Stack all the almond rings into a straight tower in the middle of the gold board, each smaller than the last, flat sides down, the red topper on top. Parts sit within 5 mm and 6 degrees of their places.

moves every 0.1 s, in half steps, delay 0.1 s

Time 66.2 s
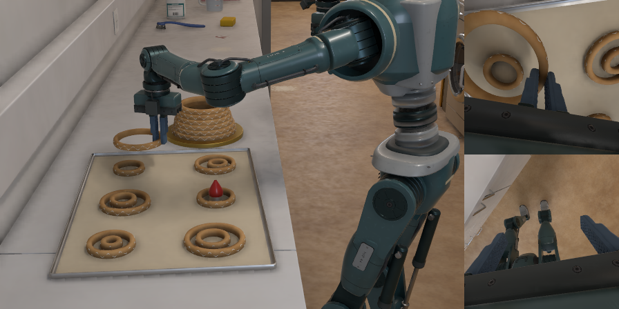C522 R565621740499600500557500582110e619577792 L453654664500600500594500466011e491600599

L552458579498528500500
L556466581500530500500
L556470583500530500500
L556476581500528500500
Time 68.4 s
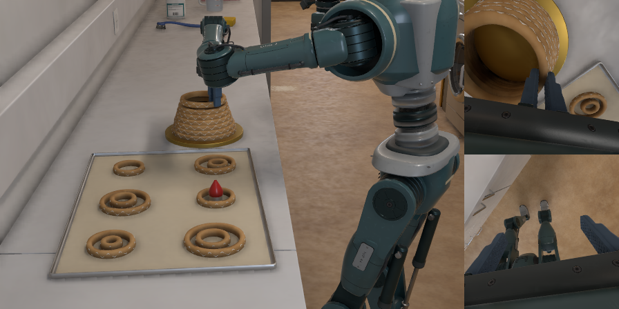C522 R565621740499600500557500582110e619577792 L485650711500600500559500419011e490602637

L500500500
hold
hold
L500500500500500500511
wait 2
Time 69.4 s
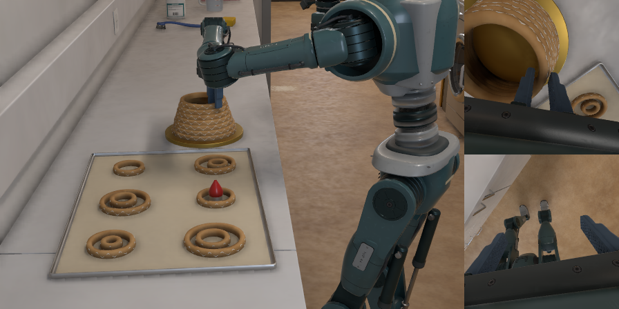C522 R565621740499600500557500582110e619577792 L485649711500600500559500419022e489601637

L503468454500498500500
L506478424500496500500
L506490402500496500500
L507500394500496498500
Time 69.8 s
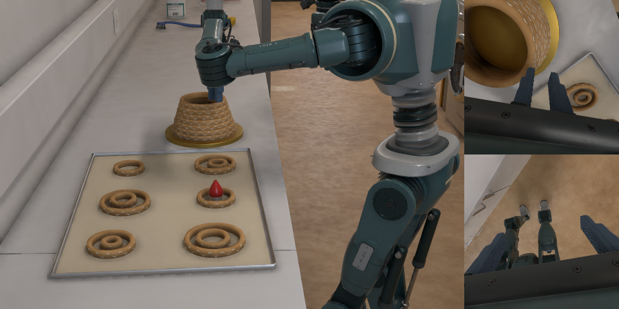C522 R565621740499600500557500582110e619577792 L486643700499600500561500420022e488599623

L509504390500496498500
L509508390
L509512390498496500500
L509512392
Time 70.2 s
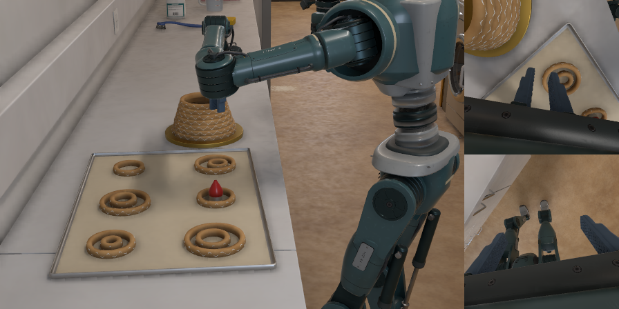C522 R565621740499600500557500582110e619577792 L488644676500600500562500422022e491599599

L509512394500496500500
L509514392
L507514392500496498500
L507514394498496498500
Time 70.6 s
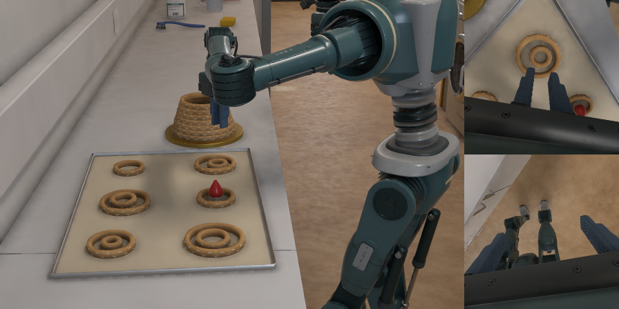C522 R565621740499600500557500582110e619577792 L490647653499600501565501424022e502594576

L509516392498496500500
L509516394
L509516392500496500500
L509516394500496498500
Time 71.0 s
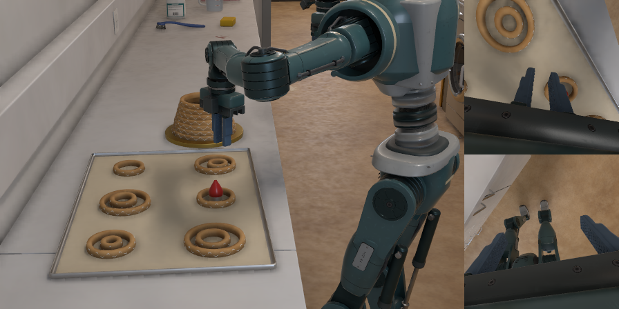C522 R565621740499600500557500582110e619577792 L491650630499600500566501425022e519583558

L509518394500496498500e589452450
L507518394498496500500
L507518394498496500500
L509520392
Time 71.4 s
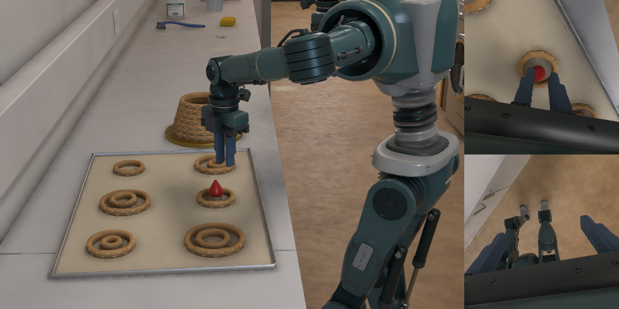C522 R565621740499600500557500582110e619577792 L493654607500600500569500427022e537573550

L509520392500496500500
L509520394500496500500
L509522396500496500500e550482493
L507522396500496500500e542490495
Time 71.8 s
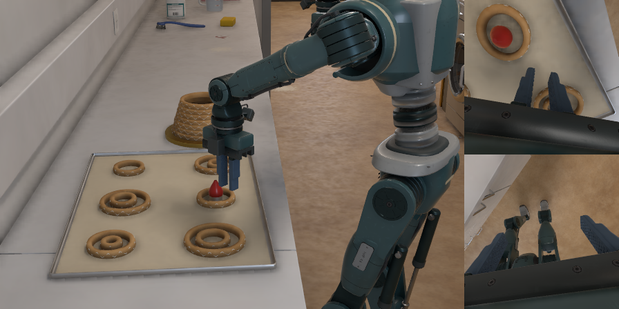C522 R566621740499600500557500582110e619577792 L494658584500600500571500429022e551566548

L507522396500496500500e534494497
L509524396e524496499
L509526398500498500500e520506497
L506528408500496500500
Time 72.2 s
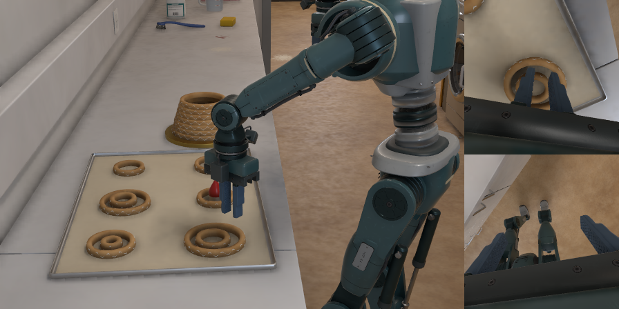C522 R566621740499600500557500582110e619577792 L496663562500600500573500431022e557566547

L506528430
L503520460
L500508484498500500500
hold
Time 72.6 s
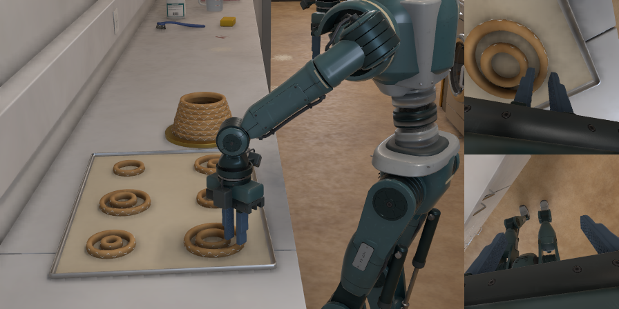C522 R565621740499600500557500582110e619577792 L497668549500600501574501432022e557568547

hold
hold
L500502500
L500506500
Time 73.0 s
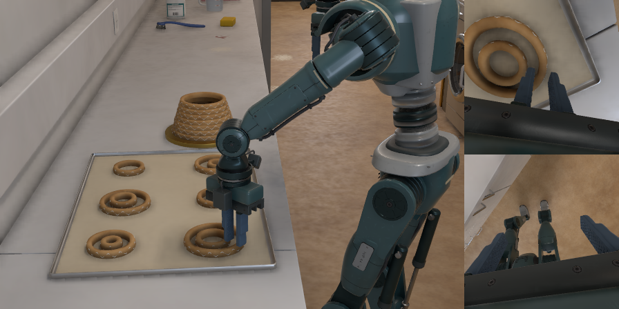C522 R565621740499600500557500582110e619577792 L497668549500600500574500432022e557568547

L500510500
L500512500
L498512500
L498510500
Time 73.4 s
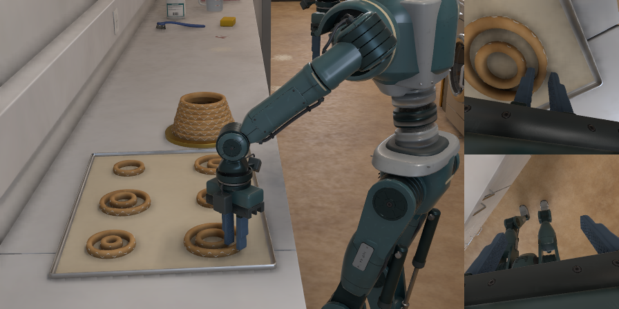C522 R565621740499600500557500582110e619577792 L497671548500600500574500432022e555568547

L500510500
L502512500
L500510500
hold
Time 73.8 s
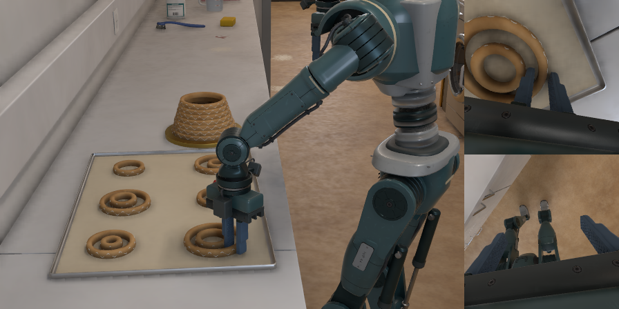C522 R565621740499600500557500582110e619577792 L497673548500600500574500432022e554569547

hold
hold
L500500500500500500489
hold
hold
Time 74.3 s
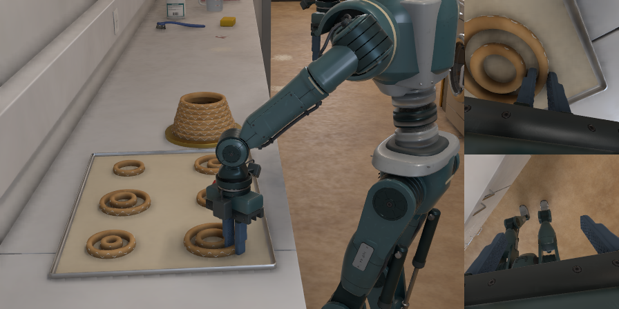C522 R565621740499600500557500582110e619577792 L497673548500600500574500432014e554569547

hold
L500490500
L500474500500500500496
L500456512
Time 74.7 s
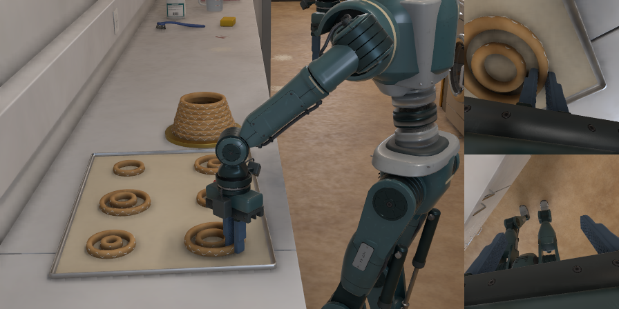C522 R565621740499600500557500582110e619577792 L497671548500600500574500432013e555568547

L499444534e522482503
L496442562500502500500e518484502
L494450584500504500500
L491458598500504500500
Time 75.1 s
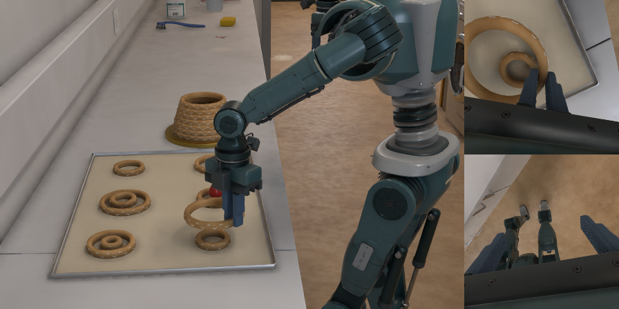C522 R565621740499600500557500582110e619577792 L496659560500600500573500431013e558564547

L491464606500504500500
L491470608502504500500
L491474608502504500500
L491476608e452522503
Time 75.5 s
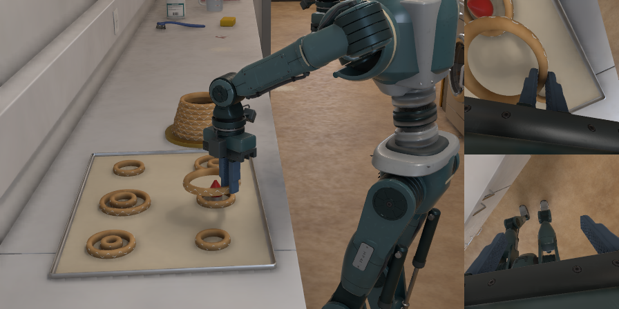C522 R566621740499600500557500582110e619577792 L494652583500600500571500429013e552564548

L491478608500504500500e442532505
L489478608e432538508
L489480608500504500500
L491482610502504500500
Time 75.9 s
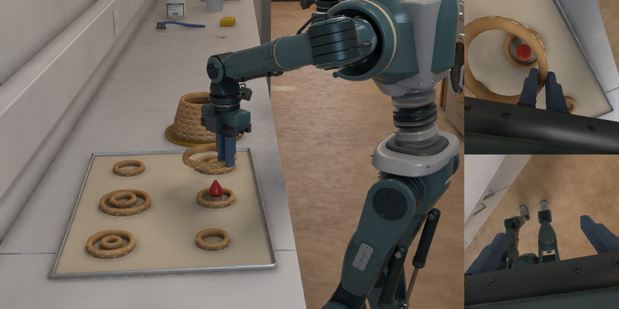C522 R565621740499600500557500582110e619577792 L492647607500600499569500427013e537571550

L491484610502504500500
L491484608
L491486610500504500500
L491486612
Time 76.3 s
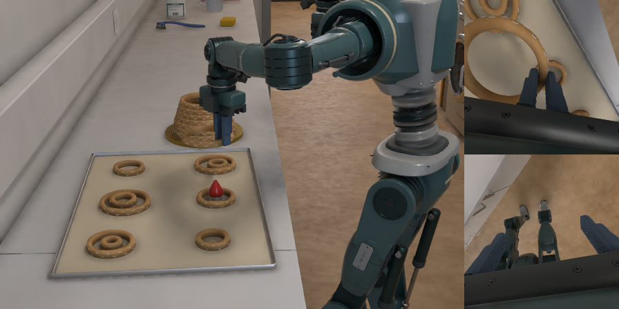C522 R565621740499600500557500582110e619577792 L491644630500600500567499426013e517584560

L491488612502504500500
L491488610502504502500
L491490610
L491490610500504500500
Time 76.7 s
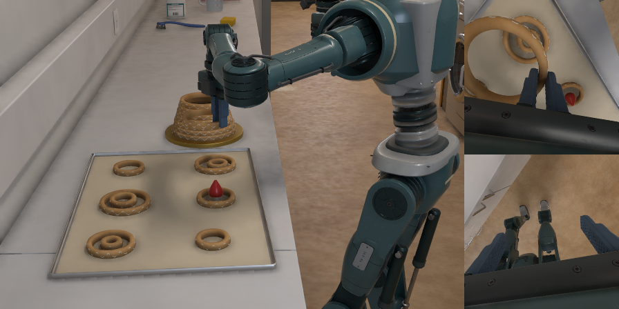C522 R565621740499600500557500582110e619577792 L489642654500600500565500424013e500596580

L491492612e447526609
L491494612500504500500e457516609
L491494612502504502500e467510611
L493496610502504502500e475498607
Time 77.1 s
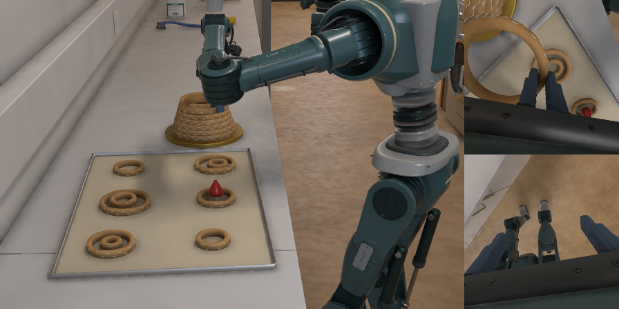C522 R565621740499600500557500582110e619577792 L487640678500600499563499422013e490601605

L493498610502504500500e481484604
L491502612502504500500
L491506612502504500500
L494514596502504500500
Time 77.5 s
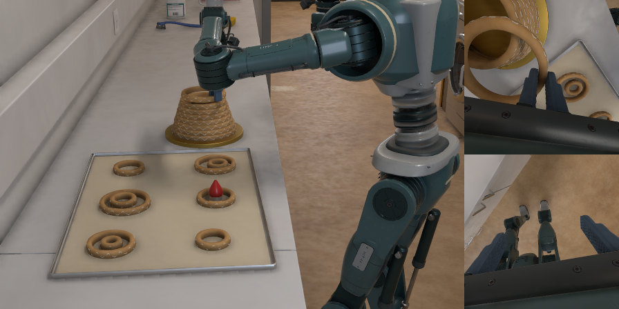C522 R565621740499600500557500582110e619577792 L486641702501600499561499421013e488599628

L494522570
L495520542502502502500
L498512518
hold
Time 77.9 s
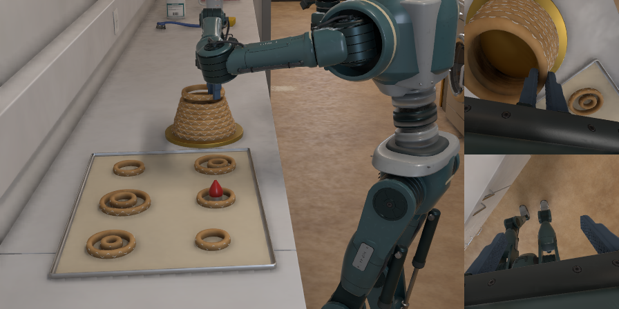C522 R565621740499600500557500582110e619577792 L485644712500600500559500420013e489599638

hold
hold
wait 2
L500502500
L500506500
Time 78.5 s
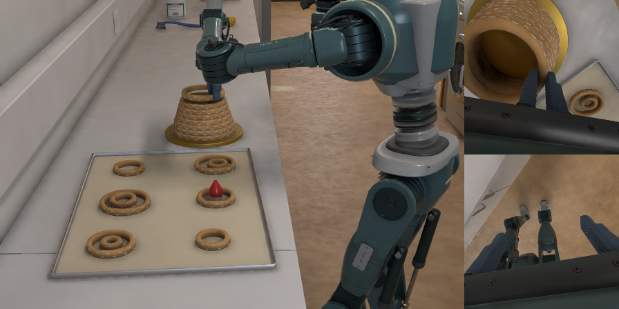C522 R565621740499600500557500582110e619577792 L485644712500600500559500420013e489599638

L500510500
L500510500
L500506500
hold
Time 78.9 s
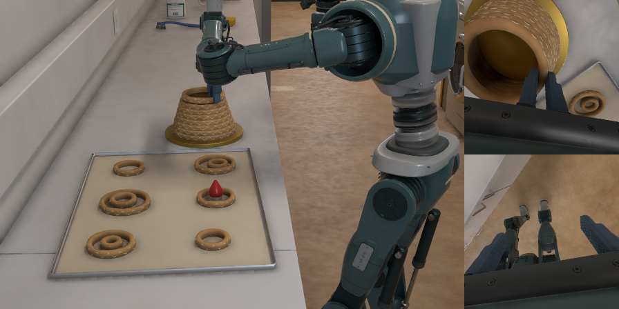C522 R565621740499600500557500582110e619577792 L485646712500600500559500420013e489600638

hold
L500500500500500500510
L500500500500500500507
hold
hold
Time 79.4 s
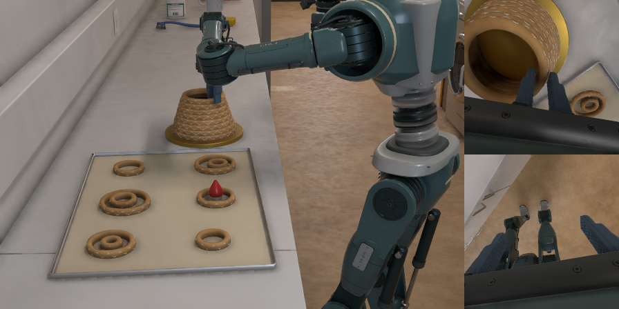C522 R565621740499600500557500582110e619577792 L485646712500600500559500420020e489600638

L500498500
L500486500
L498470496
L489466470500494500500
L480470439500488500500
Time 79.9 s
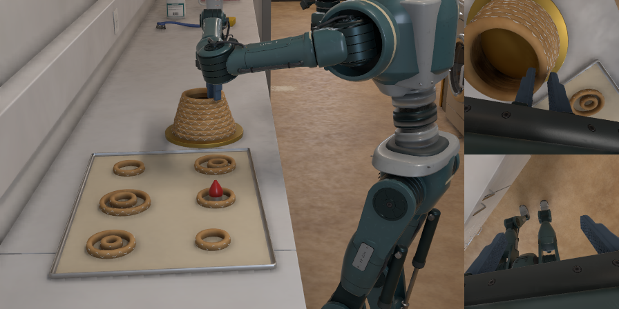C522 R565621740499600500557500582110e619577792 L485642711500600500560500420020e489598636

L472484413500484500500
L467498399500482500500
L467510395500482498500
L467512397500482498500
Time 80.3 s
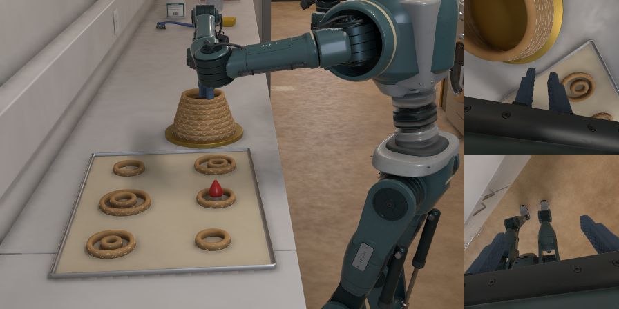C522 R565621740499600500557500582110e619577792 L478640692500600501569501428020e488598616

L465516395498482500500
L465518393498480500500
L467520397500482500500
L465522395500482500500
